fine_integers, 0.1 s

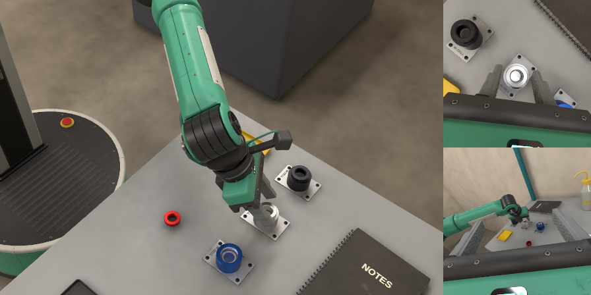R 569 -324 318, 74 67 -7, 64 -73 -22, 110. L 850 0 47, 43 27 -86, 52 -86 -1, 48. Camera 1087 -478 845, -37 51 -77, 78 62 4
56925,-32382,31849,-18662,-4861,-15930,11000,84984,12,4682,-27939,-7765,-7487,4795

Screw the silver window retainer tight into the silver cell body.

56932,-32421,31838,-18658,-4870,-15941,11000,84964,-61,4647,-28332,-6812,-7583,2995
